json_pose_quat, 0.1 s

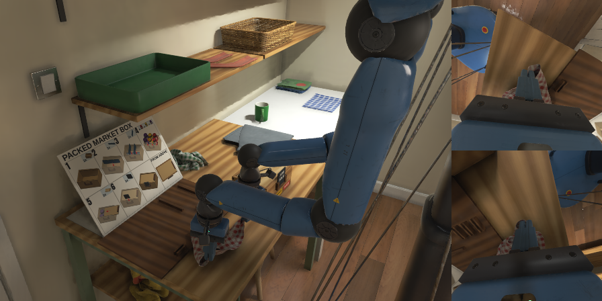R 403 -6 77, 1 0 -100, -97 25 -1, 2. L 416 192 76, 2 1 -100, 97 23 2, 2. Base. Camera 6 806 815, 44 -76 -48, -86 -51 0
{"right": {"position": [0.403, -0.006, 0.077], "rotation": [0.005, -0.614, 0.789, -0.005], "gripper": 0.002}, "left": {"position": [0.416, 0.192, 0.076], "rotation": [0.004, 0.621, 0.784, 0.007], "gripper": 0.002}, "base": [0.000, 0.000, 0.000]}

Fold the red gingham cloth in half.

{"right": {"position": [0.398, -0.012, 0.085], "rotation": [0.001, -0.626, 0.780, 0.000], "gripper": 0.003}, "left": {"position": [0.412, 0.194, 0.085], "rotation": [0.002, 0.629, 0.777, 0.001], "gripper": 0.005}}
